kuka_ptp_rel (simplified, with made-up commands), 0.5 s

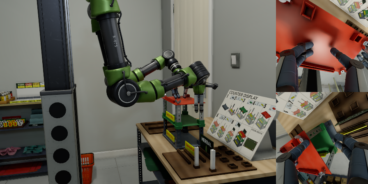R joints -13 2 103 52 -62 124, 531 11 236, 20 39 -90, -41 -80 -44, 64, tips 0 -41 146, 12 40 146, -12 40 147. L joints 8 3 112 48 -98 116, 499 178 259, 6 -14 -99, 34 -93 16, 42, tips 0 30 145, 12 -29 147, -12 -29 147. Torso joints 786. Base. Camera 23 -1069 474, 18 97 -14, 98 -19 -3

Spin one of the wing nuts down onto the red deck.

R: PTP_REL {A1 -0.73, A2 -0.04, A3 0.13, A4 -0.46, A5 0.49, A6 0.58}
R: GRIP(63.8)
R: SET_thumb({thumb_x 0.0, thumb_y 0.0, thumb_z -0.1})
L: GRIP(51.7)
